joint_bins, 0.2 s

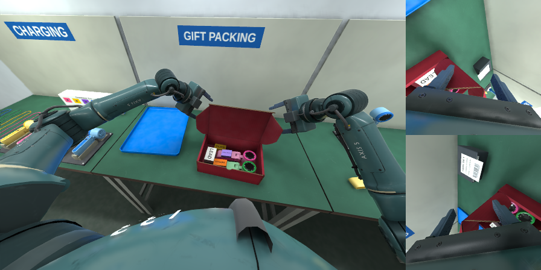R joints 45 31 -29 101 -128 81 92, 582 -149 1024, 55 41 -73, -59 -43 -68, 85. L joints 67 46 -63 101 -114 61 106, 583 143 1024, 55 -40 -73, 60 -42 68, 85. Torso joints 422. Base. Camera 108 21 1352, 69 18 -71, 26 -97 0

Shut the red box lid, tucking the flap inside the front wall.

129 127 126 134 130 131 129 197 128 127 128 134 128 129 128 197 128 128 128 128
